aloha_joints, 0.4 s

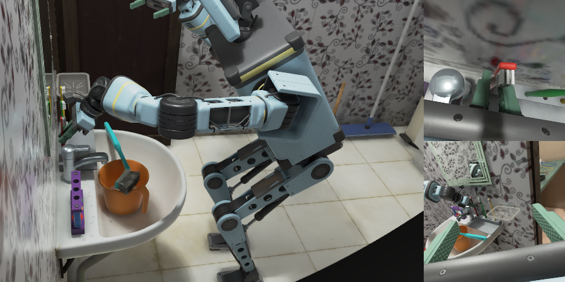R joints 20 48 57 126 -64 64 -28, 413 -411 328, 75 66 -7, 66 -75 -2, 110. L joints 134 22 -109 86 58 -63 -100, 702 107 120, 64 3 -77, 5 -100 -1, 13. Torso joints 275. Base. Camera 608 1328 1027, -24 -77 -59, -97 21 12
[2.336, 0.380, -1.900, 1.507, 1.020, -1.094, -1.748, 0.12, 0.350, 0.846, 1.003, 2.205, -1.110, 1.125, -0.486, 1.00, 0.275, 0.000, 0.000, 0.000]

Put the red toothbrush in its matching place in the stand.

[2.348, 0.383, -1.892, 1.511, 1.034, -1.104, -1.758, 0.00, 0.350, 0.846, 1.004, 2.206, -1.110, 1.125, -0.486, 1.00, 0.275, 0.000, 0.000, 0.000]
